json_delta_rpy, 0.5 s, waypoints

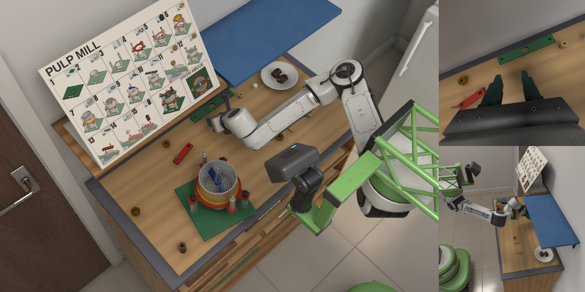R 927 25 103, 66 -13 -74, -22 -97 -3, 41. Base. Camera 259 621 1359, 39 -36 -85, -67 -74 0

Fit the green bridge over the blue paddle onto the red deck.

{"arm": {"position": {"x": 75.3, "y": -67.1, "z": -37.0}, "rotation": {"roll": 2.6, "pitch": 7.1, "yaw": -33.1}}, "base": {"forward": 0.1, "left": -0.1, "turn_left": 0.0}}
